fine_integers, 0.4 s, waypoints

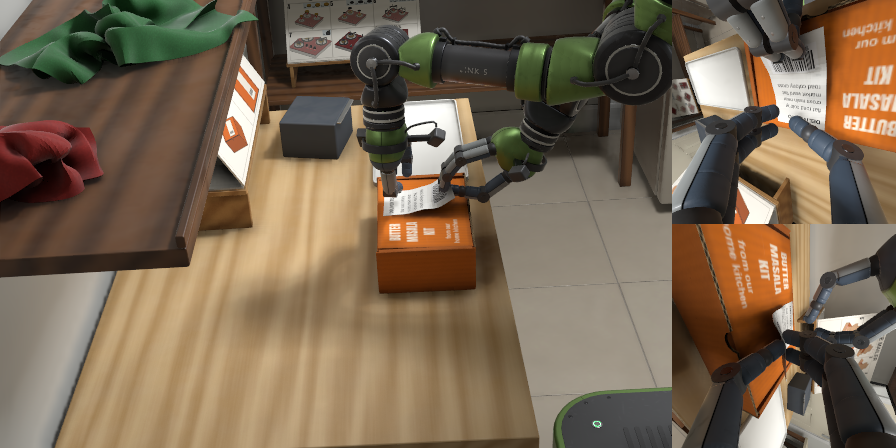R 439 11 108, 90 -2 -43, 43 0 90, 0, tips 0 -7 144, 12 7 146, -12 6 146. L 518 11 127, -11 -52 -85, 18 83 -53, 10, tips 0 14 145, 12 -14 147, -12 -13 146. Base. Camera 525 1422 912, 6 -85 -52, -100 -2 -8
43885,1070,10765,15367,15151,9475,0,0,-658,14399,1152,655,14586,-1151,603,14606,51822,1130,12745,-3179,-29478,8403,1045,0,1412,14542,1152,-1360,14678,-1152,-1325,14617,0,0,0

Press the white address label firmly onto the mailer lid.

43676,1062,10215,16102,15896,8766,0,0,-155,14190,1151,44,14294,-1151,105,14394,52064,-38,9685,-3173,-29491,8445,1041,0,1438,14551,1152,-1368,14615,-1151,-1313,14612,-7,-11,0
